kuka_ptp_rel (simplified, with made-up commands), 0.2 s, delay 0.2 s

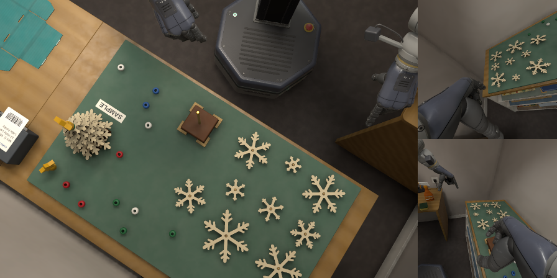R joints 67 72 -39 102 103 -101 13, 397 -247 331, -16 38 -91, 87 48 5, 30, tips 15 16 125, 15 78 126, 6 44 74, -10 40 66, -21 39 60. L joints 50 83 -61 111 62 -98 49, 481 201 269, 0 0 -100, -100 0 0, 72, tips 15 12 123, 15 -106 124, 6 -44 75, -10 -40 67, -21 -39 59. Torso joints 574. Base. Camera 756 -156 1173, -12 -2 -99, -18 98 0

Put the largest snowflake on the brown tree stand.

R: PTP_REL {A1 0.11, A2 0.05, A3 0.13, A4 0.36, A5 0.16, A6 -0.03, A7 0.28}
R: GRIP(30.5)
L: PTP_REL {A1 0.27, A2 -0.03, A3 0.16, A4 0.34, A5 0.13, A6 -0.09, A7 0.03}
L: GRIP(71.6)
SET_base({forward 44.9, left -18.4, turn_left -3.80})
